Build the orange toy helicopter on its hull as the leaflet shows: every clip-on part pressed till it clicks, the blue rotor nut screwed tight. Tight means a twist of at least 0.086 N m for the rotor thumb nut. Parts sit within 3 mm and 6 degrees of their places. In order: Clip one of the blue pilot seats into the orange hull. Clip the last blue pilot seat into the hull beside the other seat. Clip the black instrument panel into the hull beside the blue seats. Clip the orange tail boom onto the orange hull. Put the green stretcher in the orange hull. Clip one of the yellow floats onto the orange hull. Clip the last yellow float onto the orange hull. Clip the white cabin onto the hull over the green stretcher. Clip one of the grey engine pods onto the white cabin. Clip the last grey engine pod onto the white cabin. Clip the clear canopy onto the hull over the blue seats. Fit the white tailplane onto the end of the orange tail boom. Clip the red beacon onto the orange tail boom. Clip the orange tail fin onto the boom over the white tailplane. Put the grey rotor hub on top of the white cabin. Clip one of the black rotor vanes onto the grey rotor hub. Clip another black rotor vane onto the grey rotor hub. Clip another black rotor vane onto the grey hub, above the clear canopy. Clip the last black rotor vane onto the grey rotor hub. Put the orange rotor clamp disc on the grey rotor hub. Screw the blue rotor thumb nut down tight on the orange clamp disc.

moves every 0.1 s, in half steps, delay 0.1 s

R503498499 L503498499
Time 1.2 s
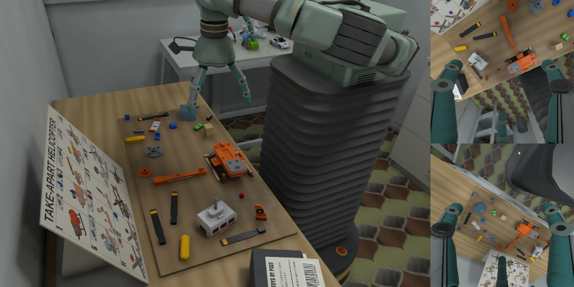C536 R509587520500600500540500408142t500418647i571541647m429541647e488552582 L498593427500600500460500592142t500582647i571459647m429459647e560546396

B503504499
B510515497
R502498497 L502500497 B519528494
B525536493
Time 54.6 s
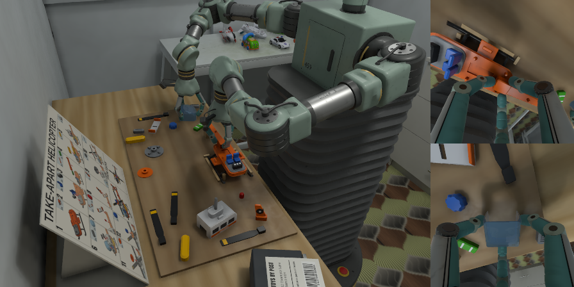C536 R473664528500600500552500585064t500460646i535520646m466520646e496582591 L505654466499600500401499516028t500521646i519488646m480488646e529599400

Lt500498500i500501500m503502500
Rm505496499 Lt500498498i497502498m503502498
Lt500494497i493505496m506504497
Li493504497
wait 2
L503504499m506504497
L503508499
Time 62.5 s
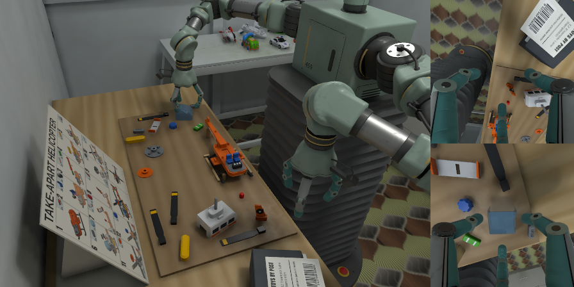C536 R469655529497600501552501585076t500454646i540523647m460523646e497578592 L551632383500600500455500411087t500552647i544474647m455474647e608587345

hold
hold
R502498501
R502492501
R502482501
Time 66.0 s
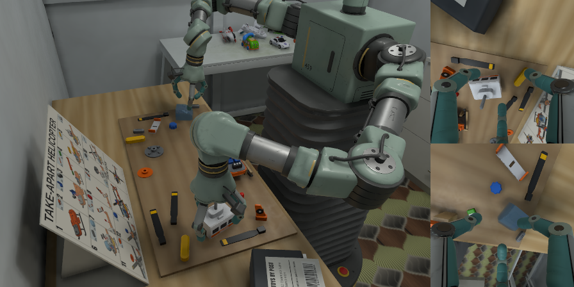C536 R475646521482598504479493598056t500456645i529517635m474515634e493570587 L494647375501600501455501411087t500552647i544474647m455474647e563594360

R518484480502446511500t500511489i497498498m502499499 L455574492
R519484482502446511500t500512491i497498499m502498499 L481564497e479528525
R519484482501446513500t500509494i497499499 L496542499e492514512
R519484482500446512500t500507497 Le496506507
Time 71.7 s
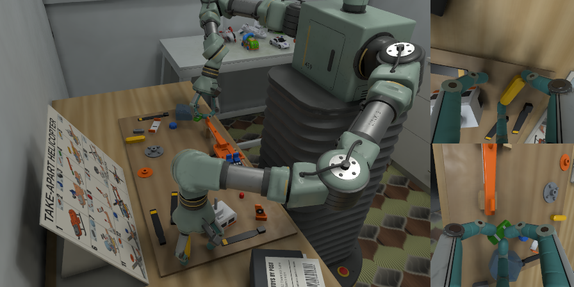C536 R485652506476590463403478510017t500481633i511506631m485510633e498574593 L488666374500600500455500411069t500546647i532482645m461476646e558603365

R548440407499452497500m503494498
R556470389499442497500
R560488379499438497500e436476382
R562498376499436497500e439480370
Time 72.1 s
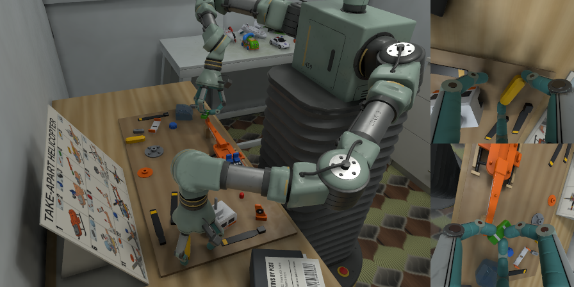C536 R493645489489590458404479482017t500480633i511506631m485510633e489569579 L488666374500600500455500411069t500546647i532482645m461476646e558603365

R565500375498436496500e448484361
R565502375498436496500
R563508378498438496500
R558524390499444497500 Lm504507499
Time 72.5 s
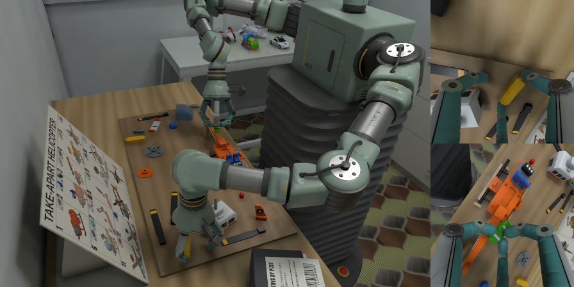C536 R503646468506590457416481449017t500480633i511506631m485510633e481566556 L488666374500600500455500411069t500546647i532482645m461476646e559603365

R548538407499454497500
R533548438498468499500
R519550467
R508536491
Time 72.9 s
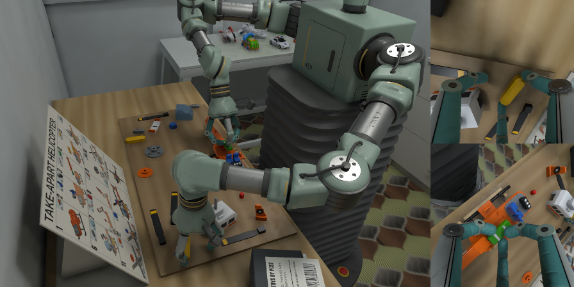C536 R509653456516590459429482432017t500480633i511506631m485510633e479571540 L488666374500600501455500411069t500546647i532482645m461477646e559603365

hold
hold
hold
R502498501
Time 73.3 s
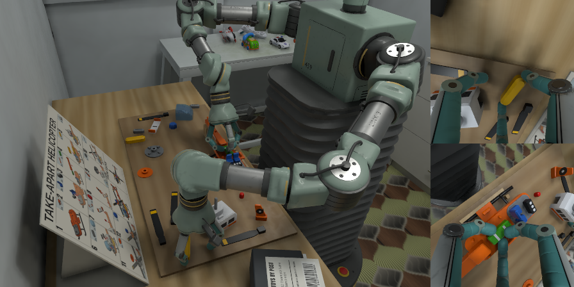C536 R510656455516590459429481432017t500480633i511506631m485510633e479573540 L488666374500600501455500411069t500546647i532482645m461477646e559603365

hold
R502500501
R499502502501502503500
R499502502502502504500
R499502502
R501502503
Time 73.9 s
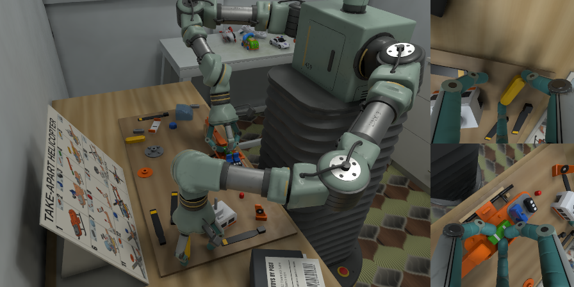C536 R509656455515590459429481432017t500480633i511506631m485510633e478573539 L488666374500600500455500411069t500546647i532482645m461477646e559603365

R502506501
R502506501
hold
hold
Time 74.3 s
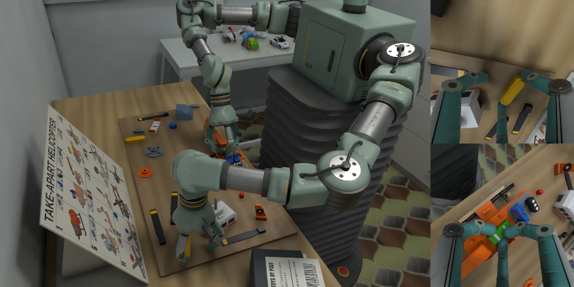C536 R509657455514590460429481432017t500480633i511506631m485510633e478574539 L488666374500600500455500411069t500546647i532482645m461477646e559603365

hold
Rt500502499m502496497
Rt500501500m501499499
Rt500499500i501500500m499500500
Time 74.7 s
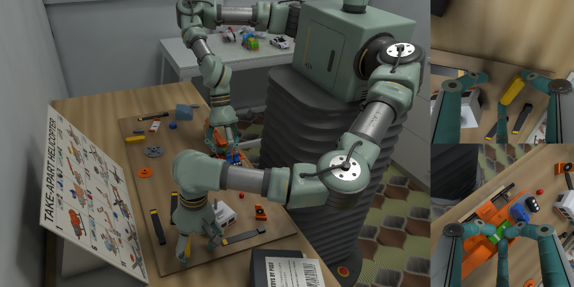C536 R509657455514590460429481432017t500480633i511506631m485510633e478574539 L488666374500600500455500411069t500546647i532482645m461477646e559603365

Rt500498500i502501500m498501500
Rt500496499i503502500m496502500
Rt500497500i504503500m496502500
Rt500499500i505503501
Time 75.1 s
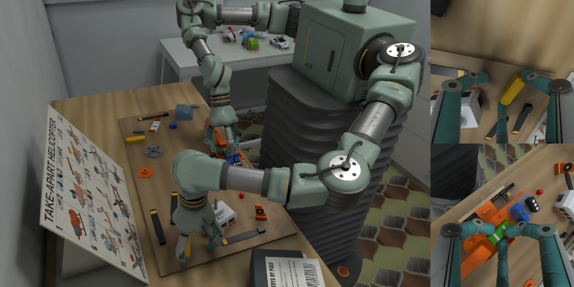C536 R509657455514590460429481432024t500477633i514508630m483511633e478574539 L488666374500600500455500411069t500546647i532482645m461477646e559603365

R502498501t500501500
R502496501
R502492501
R502484501
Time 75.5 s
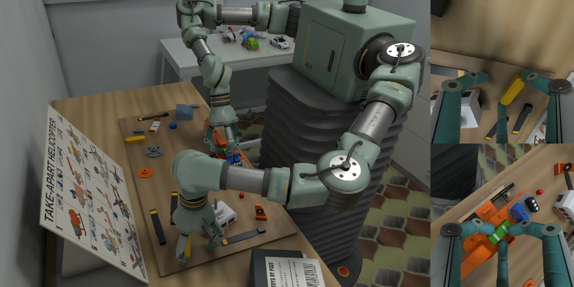C536 R509657455514590460429481432027t500477633i517510631m481512633e478573539 L488666374500600500455500411069t500546647i532482645m461477646e559603365

R503472502i501501501
R503464502m500499500
R503470502i502501501
hold
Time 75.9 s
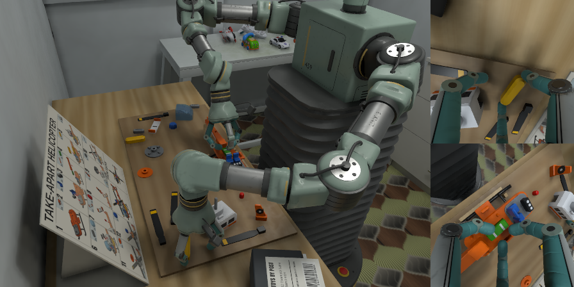C536 R509653455514590459429481432027t500478633i518510632m481512633e479571539 L488666374500600500455500411069t500546647i532482645m461477646e559603365

hold
hold
hold
R493496507502512501500 L502484501
R484494513502524501500 L502468501
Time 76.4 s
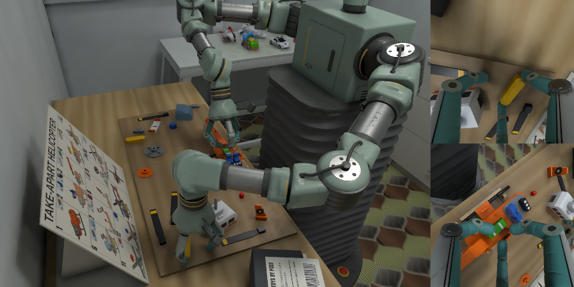C536 R509652455514590460428481433028t500478633i519511632m481511633e479570539 L488666374500600501455500411069t500546647i532482645m461477646e559603365

R471490522503542502500 L502442501
R463488528506554502500 L501420503
R454486534509566501500 L502394504
R449486538512574500500e503488514 L505378510
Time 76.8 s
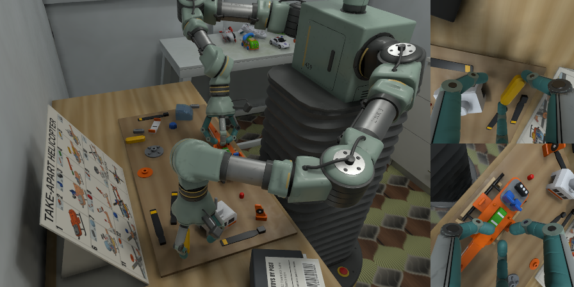C536 R503651459502592460413482454028t500478633i519511632m481511633e479569544 L488654374500600500455500411069t500546647i532482645m461477646e558597363

R446486539512580500500 L516380534500496500500
R444484538511582498500 L528398564500494500500
R442484538511582498500 L541432594500490500500
R442484538510582495500 L550464614500488500500
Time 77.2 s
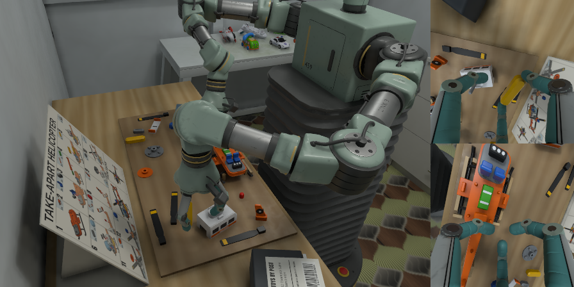C536 R493649466487594469401485496028t500478633i519511632m481511633e479567546 L492638382499600500457500410069t500546647i532482645m461477646e559588361

R442484538510582495500 L554488626501486498500
R442484538509582494500 L556502630501486498500
R442484538509582494500 L557506633501486498500
R442484538508582491500 L558508631500486500500
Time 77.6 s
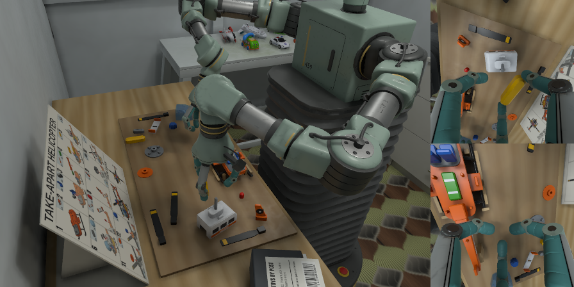C536 R482646472479596482409488541028t500478633i519511632m481511633e480566547 L500637402500600500465500406069t500546647i532482645m461477646e557591363

R442484538507582490500 L558508631500486500500e462518533
R439484539504582491500 L556508630500488500500e457514536
R439484539504582491500 L556508630501488498500e448512547
R439484539502582489500 L556508630501486498500e443510554
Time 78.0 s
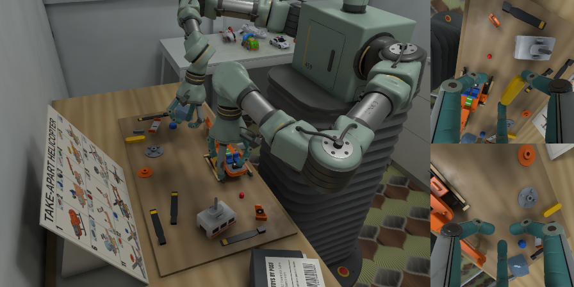C536 R472644479480598495437491577028t500478633i519511632m481511633e480566549 L509639424499600499472499404069t500546647i532482645m461477646e550594369

R439484539500580488500 L558510631501486498500e438514565
R440484540500580488500 L556510630501486498500e436512573
R440484540498580489500 L557516628501486498500e435518584
R440484540498582489500 L555526624500486500500e440522585
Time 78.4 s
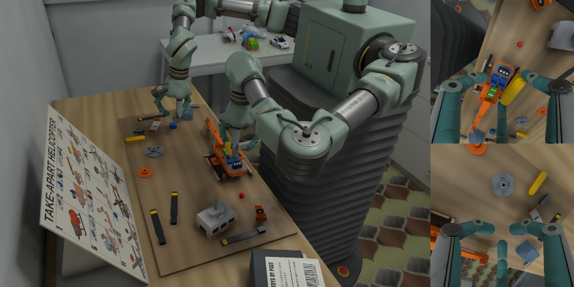C536 R463642485485599502472494596028t500478633i519511632m481511633e480566551 L517640442500600499478499402069t500546647i532482645m461477646e543595377

R439484539497582491500 L546546604500488500500e455530573
R440484537495582490500 L537562579
R440486537494580491500 L523568549503494499500
R442486538493580493500 L514560523e503538517
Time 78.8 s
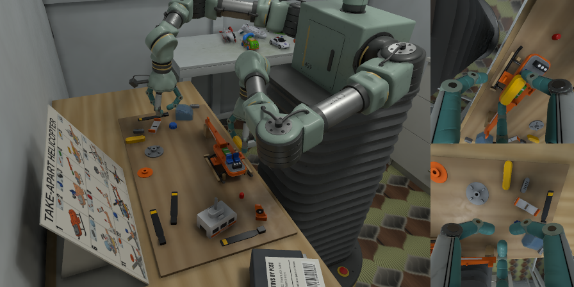C536 R452640492495600505524497597028t500478633i519511632m481511633e480568554 L525650460500600499485499401069t500546647i532482645m461477646e534601392

R445486536492576495500 L507540507
R450488532492568495500
R461500527493554496500
R474510519497538498500 L503500499
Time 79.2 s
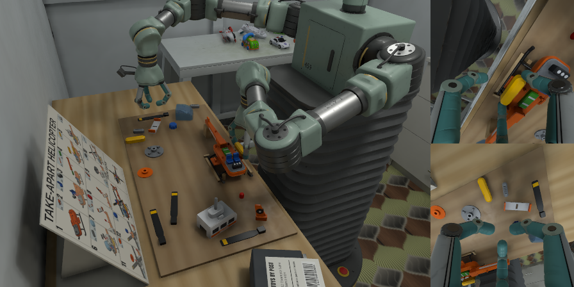C536 R443639498500600501560499580028t500478633i519511632m481511633e481570557 L525655461501600499486500401069t500546647i532482645m461477646e534604392

R485512512498522499500
R495506504
hold
hold
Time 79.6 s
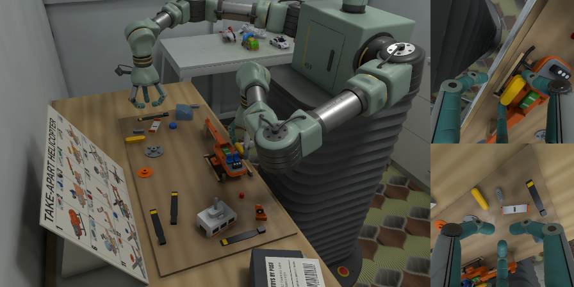C536 R441641499500600500567500574028t500478633i519511632m481511633e481572557 L525655461501600500486500401069t500546647i532482645m461477646e535604392

hold
R503498499
hold
R504498498
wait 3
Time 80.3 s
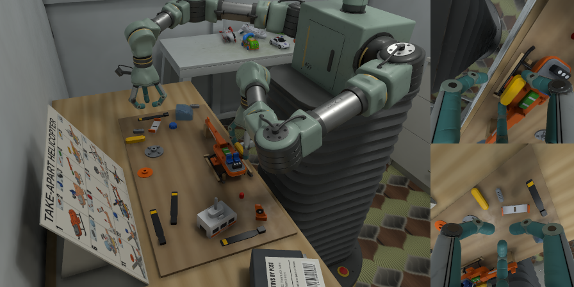C536 R441641499500600500567500574028t500478633i519511632m481511633e481572557 L525655461501600500486500401069t500546647i532482645m461477646e535604392

hold
L502500497497502501500
L501504496496504502500
L502508497
L502512497
hold
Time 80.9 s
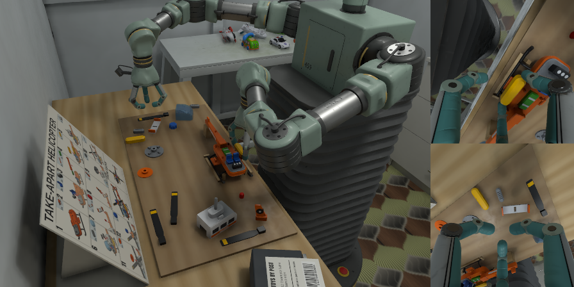C536 R441641499500600500567500574028t500478633i519511632m481511633e481572557 L525656460500600498484498401069t500546647i532482645m461477646e534604393

hold
L503500499
hold
hold
L503506499
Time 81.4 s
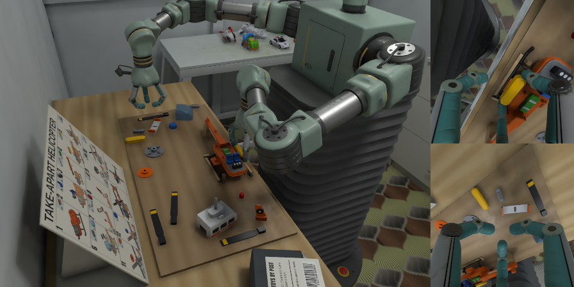C536 R441641499500600500567500574028t500478633i519511632m481511633e481572557 L525657460500600498484498401069t500546647i532482645m461477646e535605393

L503512499
L504512498
hold
hold
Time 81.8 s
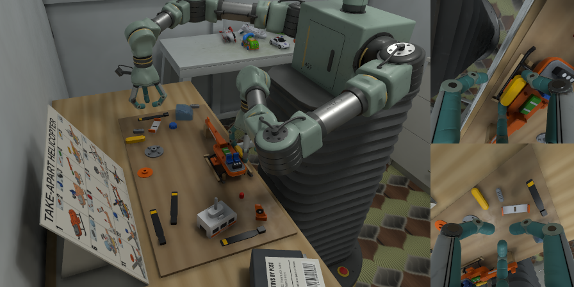C536 R441641499500600500567500574028t500478633i519511632m481511633e481572557 L525659460499600498484498401069t500546647i532482645m461477646e535606392

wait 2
L504500498t500497500m502503500
L502496497t500501500m500500501
Lt500502500i501499500m499499500
L503494499t500503500i503498500m498499500
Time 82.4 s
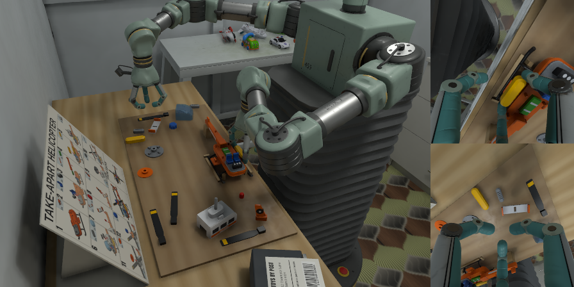C536 R441641499500600500567500574028t500478633i519511632m481511633e481572557 L525659460499600498484498401071t500547647i532482645m460475646e535606392

L504490501t500504500i504498500m497499500
L506482502t500502500i504498500m497499500
L506472502i506496501m498500500
L504464501i507496501m500501500
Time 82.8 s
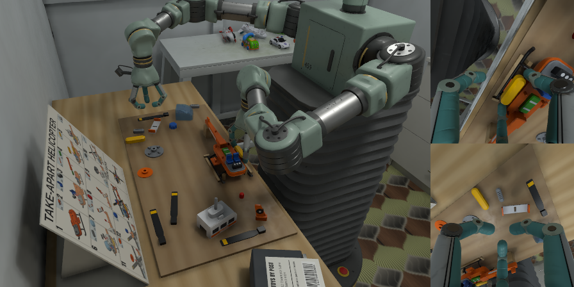C536 R441641499500600500567500574028t500478633i519511632m481511633e481572557 L525657460500600498484498401078t500550647i536479645m457475646e535605392

L503470499i506497501
hold
Li502499500
hold
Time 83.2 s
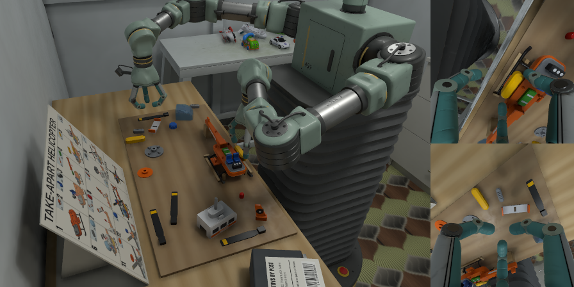C536 R441641499500600500567500574028t500478633i519511632m481511633e481572557 L525653460500600498484498401083t500550647i543476647m457475646e534602393

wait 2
Rt500493506i506504506m494503506
Rt500477514i522513515m478513515
Rt500458515i537521515m463521515
Rt500455508i542524507m458524507
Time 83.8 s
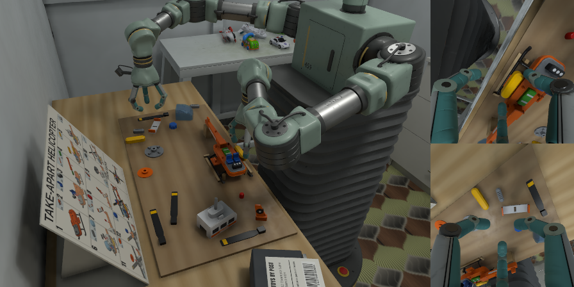C536 R441641499500600500567500574077t500453647i540523647m460523648e481572557 L525653460500600498484498401083t500550647i543475646m457475646e534602393

Rt500467500i528516500m472516500
Rt500482497i516510497m484509497
Rt500492498i507504498m493504498
hold
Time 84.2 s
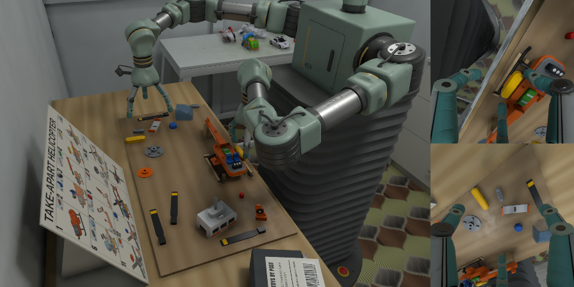C536 R441641499500600500567500574142t500419647i570540647m430540647e481572557 L525653460500600498484498401083t500550647i543475646m457475646e534602393

hold
R496502495502500501500t500506500i497498500m503498500 L503478492500504500500i499500500
R491508492505500503500t500513500i490494500m510494500 L502462482500512500500t500496500i495503500m505503500
R489512488507500504500i490494500 L498454456500530500500t500498500i499501500m501501500
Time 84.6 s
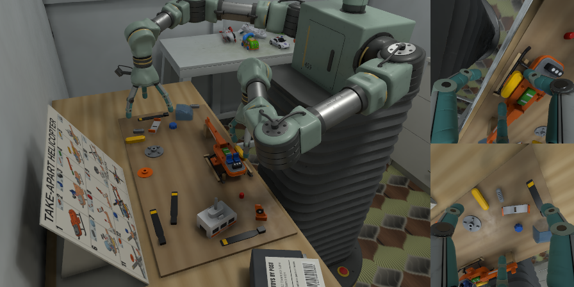C536 R440642499500600501567499574135t500425647i566538647m434538647e480572556 L525651459500600498482498402081t500549647i541476647m458476646e534600392

R487514487508500503500t500509499i491495499m508495499 L495460427500550500500t500496500i496503500m505503500
R484518485509500504500t500506499i491495499m509495499 L492468402500568500500t500501500i501499500m499499500
R479522481511502505500t500505500i490495500m509495500 L489476388500580500500t500501500
R475524479511500505500t500505500i489494500m510494500 L489480381498586499500
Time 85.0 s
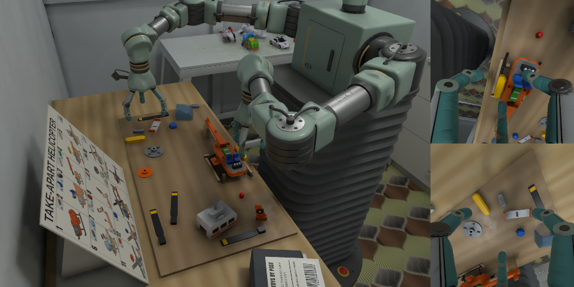C536 R437645497498600506567497574110t500435646i553531646m446531647e479573549 L524645446499600498450498413078t500548647i540477647m460477646e540591379

R475526479513500506500t500506500i489494500m510494500 L489482378498588499500
R474528481513500506500t500508500i496497500m509495500 L487482377498588499500
R474528481513500506500t500508500i496497500m504498500 L487480377500588500500
R474528481511500505500t500508500m503499500 L489480378500588500500
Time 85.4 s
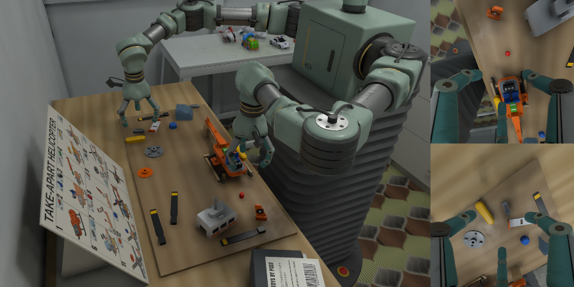C536 R433650493495599513567493573089t500444647i545526647m456525647e478576540 L521643426499600499415499447079t500548647i541476647m459476646e554581364

R476528482511500505500t500498500i496498500m503498500 L489480378498588499500
R483526486509500504500t500500501i493496499m508496499 L489482378498590499500
R489522491t500504500i499500500m501500500 L488482380498588499500
R493520496503500502500t500505500i502501500m498501500 L489484385498584499500
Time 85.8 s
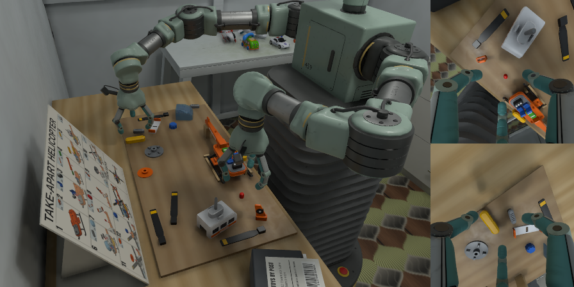C536 R429655491494598519568490573080t500447647i539523646m461523646e479579531 L519640405499600499400499495079t500548647i541476647m459476646e568573355

R497518498t500504499 L490486398498576499500
L492498421498560499500
R502506501502500501500t500501500 L494510446500542500500
L498512470499524502500
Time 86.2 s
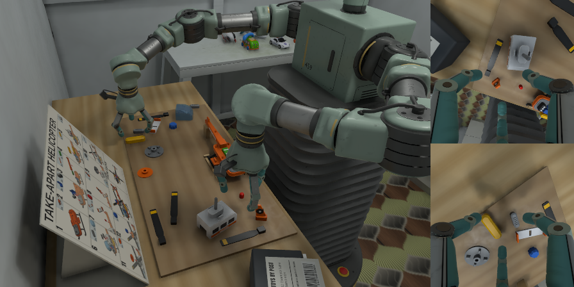C536 R428657490493598520568490573082t500451646i542524646m458524646e479581529 L517639392500600500404500528079t500548647i541476647m459476646e574570352

hold
hold
hold
hold
hold
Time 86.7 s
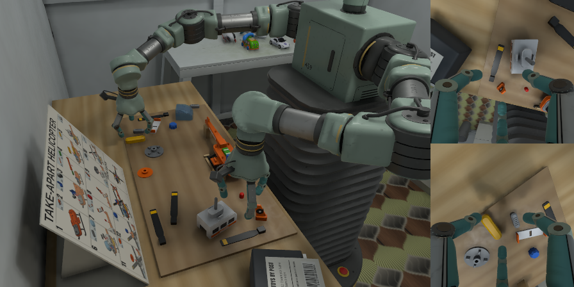C536 R428657490493598520568490573082t500451647i542524646m458524646e479581529 L517641389499600499406499535079t500548647i541476647m459476646e576571351

hold
R502496504 L499498504
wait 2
R502496504
hold
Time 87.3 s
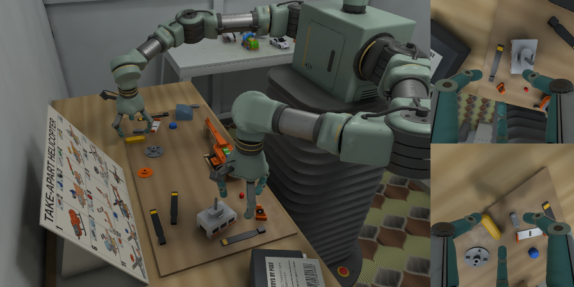C536 R428657491493598520568490573082t500451647i542524646m458524646e479581529 L517641389499600499406499535079t500548647i541476647m459476646e576571352

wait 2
R503514502498504499500
R503532502498506499500
R503540502
R503534502
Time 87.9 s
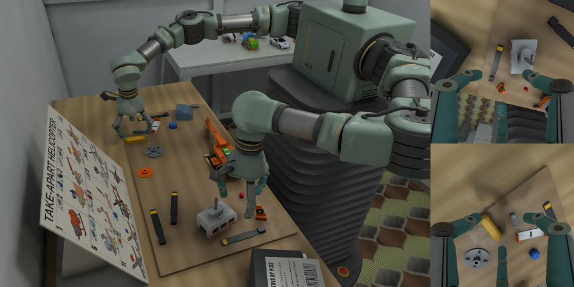C536 R428660491494598520569490572082t500451647i542524646m458524646e479583528 L517641389499600499406499535079t500548647i541476647m459476646e576571352

R502520504
L503496502
hold
hold
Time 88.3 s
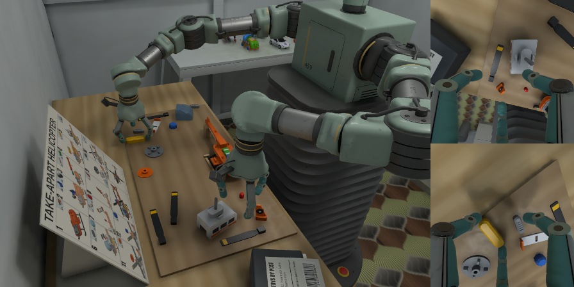C536 R428664491494598520570490571082t500451647i542524646m458524646e479585528 L517641389499600499406499535079t500548647i541476647m459476646e576571352

hold
Rt500504500i496498500m504498500
Rt500505500
Rt500505500i496498500m504497500
Rt500499500i496498500m499500500
